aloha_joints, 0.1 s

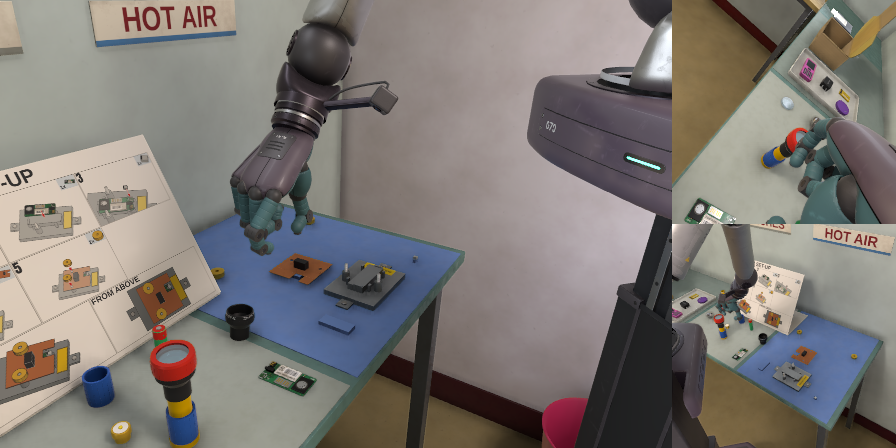R joints 59 51 22 114 -132 -27 44, 409 -149 992, -1 -1 -100, 68 73 -2, 30, tips 16 16 107, 16 78 107, 6 43 75, -10 40 66, -21 39 59. Torso joints 885. Base. Camera 489 396 1273, -23 -88 -42, -97 25 2
[1.028, 0.889, 0.381, 1.981, -2.308, -0.463, 0.760, 0.31, 0.016, 0.016, 0.107, 0.016, 0.078, 0.107, 0.006, 0.043, 0.075, -0.010, 0.040, 0.066, -0.021, 0.039, 0.059, 0.885, 0.000, 0.000, 0.000]

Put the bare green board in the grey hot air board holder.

[1.032, 0.911, 0.384, 1.976, -2.303, -0.450, 0.744, 0.31, 0.016, 0.016, 0.107, 0.015, 0.078, 0.107, 0.006, 0.043, 0.075, -0.009, 0.040, 0.066, -0.021, 0.039, 0.060, 0.860, 0.000, 0.000, 0.000]
